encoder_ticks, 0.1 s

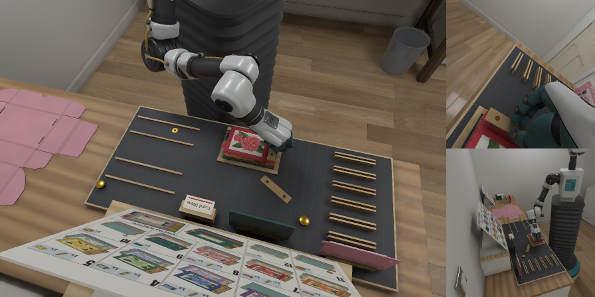R joints -1 22 116 38 -74 -18, 430 -249 82, 4 6 -100, 87 50 7, 6, tips 15 35 124, 23 54 124, 6 58 126, -10 42 57, -22 41 52. Torso joints 428. Base. Camera 648 -627 725, -40 35 -85, 69 73 -3
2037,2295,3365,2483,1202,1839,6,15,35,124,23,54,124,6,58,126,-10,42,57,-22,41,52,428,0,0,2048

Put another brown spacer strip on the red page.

2036,2292,3362,2481,1204,1837,0,16,39,123,23,55,125,6,55,124,-10,41,58,-21,40,53,428,0,0,2048
